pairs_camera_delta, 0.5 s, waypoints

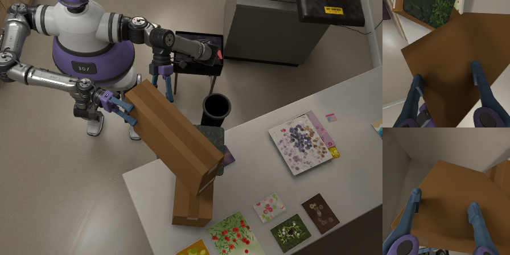R -219 -44 1189, 85 49 -18, -5 42 90, 100. L -112 -121 1219, -5 91 41, 61 35 -71, 100. Camera 1671, 9 -40 -91

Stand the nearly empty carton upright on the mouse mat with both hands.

R: position x=+43 y=-38 z=+16 rotation rx=-1.3 ry=-0.3 rz=-3.1 | L: position x=+10 y=-17 z=+9 rotation rx=-2.1 ry=-0.1 rz=-1.6 grip=+1
